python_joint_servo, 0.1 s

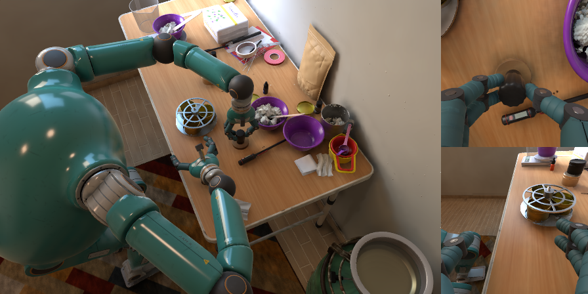R joints 56 92 -44 140 -50 21 -158, 353 -81 102, 4 90 -43, 100 -4 -1, 103, tips 0 -61 145, 12 60 147, -12 60 147. L joints 117 23 -70 73 -100 93 49, 539 -87 52, 0 1 -100, 90 -44 0, 23, tips 0 20 144, 12 -21 146, -12 -21 146. Torso joints 230. Base. Camera 163 -665 1030, 25 49 -84, 85 -52 -5
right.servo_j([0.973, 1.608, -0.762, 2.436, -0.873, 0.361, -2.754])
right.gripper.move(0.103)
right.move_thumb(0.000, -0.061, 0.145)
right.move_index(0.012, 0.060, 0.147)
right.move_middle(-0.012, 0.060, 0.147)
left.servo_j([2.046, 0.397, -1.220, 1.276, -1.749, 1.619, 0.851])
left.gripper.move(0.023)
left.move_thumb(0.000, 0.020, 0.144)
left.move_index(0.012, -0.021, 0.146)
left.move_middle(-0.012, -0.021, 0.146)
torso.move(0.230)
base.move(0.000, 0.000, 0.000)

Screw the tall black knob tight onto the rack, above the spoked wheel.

right.gripper.move(0.104)
left.servo_j([2.047, 0.398, -1.219, 1.278, -1.747, 1.621, 0.852])
left.gripper.move(0.007)
left.move_thumb(0.000, 0.001, 0.137)
left.move_index(0.012, -0.004, 0.141)
left.move_middle(-0.012, -0.006, 0.141)
